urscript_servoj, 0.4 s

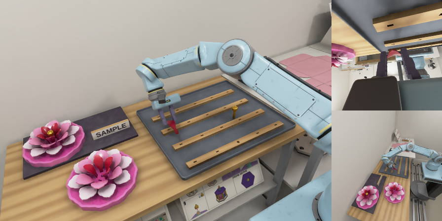R joints -6 68 38 54 -57 119 -5, 592 238 75, -57 1 -82, 1 -100 -1, 29. Torso joints 530. Base. Camera -26 505 615, 74 -32 -59, -45 -89 -8
servoj([-0.0961, 1.1875, 0.6708, 0.9485, -0.9974, 2.0702, -0.0957])
rq_move(154)
set_torso([0.530])
set_base([0.000, 0.000, 0.0000])

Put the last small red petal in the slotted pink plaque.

servoj([-0.0900, 1.1593, 0.7170, 0.9644, -0.9989, 2.0611, -0.2513])
rq_move(189)
